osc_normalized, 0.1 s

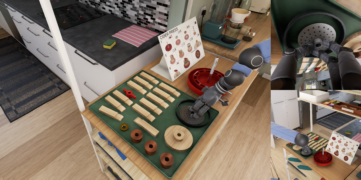R 627 -259 34, 29 36 -89, -52 84 17, 4, tips 0 -15 175, 15 28 178, -15 -4 171. Base. Camera 295 295 736, 61 -38 -69, -53 -85 -1

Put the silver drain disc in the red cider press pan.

[0.000, 0.000, 0.012, 0.000, 0.000, 0.000, 1.00, 0.000, 0.000, 0.000, 0.000, 0.000, 0.000, 0.000, 0.000, 0.000, 0.000, 0.000, 0.000]
